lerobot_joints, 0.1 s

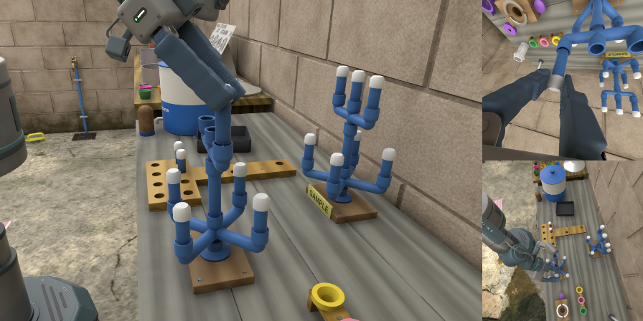R joints 71 48 81 -126 -19 112, 355 -735 301, 45 -50 -74, 76 66 1, 22. Torso joints 261. Camera 101 -1097 401, 56 73 -40, 80 -60 2
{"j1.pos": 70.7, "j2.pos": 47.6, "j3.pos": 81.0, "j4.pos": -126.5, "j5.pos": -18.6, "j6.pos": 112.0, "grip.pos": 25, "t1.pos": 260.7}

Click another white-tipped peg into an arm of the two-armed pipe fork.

{"j1.pos": 70.7, "j2.pos": 48.4, "j3.pos": 81.2, "j4.pos": -124.3, "j5.pos": -18.0, "j6.pos": 109.6, "grip.pos": 0, "t1.pos": 260.7}
